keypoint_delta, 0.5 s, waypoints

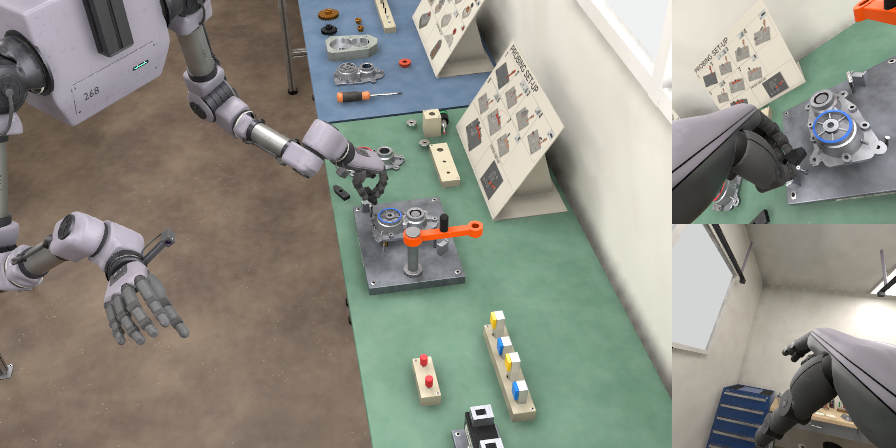R -306 868 772, 59 44 -67, -7 -80 -59, 96, tips 15 -12 123, 26 105 124, 5 106 125, -16 106 122, -40 102 103. L 1 1231 1503, 0 100 2, -92 1 -39, 14, tips 15 -32 124, 22 -61 126, 5 -61 125, -12 -42 56, -28 -39 51. Base. Camera 1333, -5 66 75, 100 7 0

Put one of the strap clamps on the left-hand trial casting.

R500500500500500500500500500 L501509500511500505486500494t503477491i499513496m500512495r500501500l500500501 B500500500
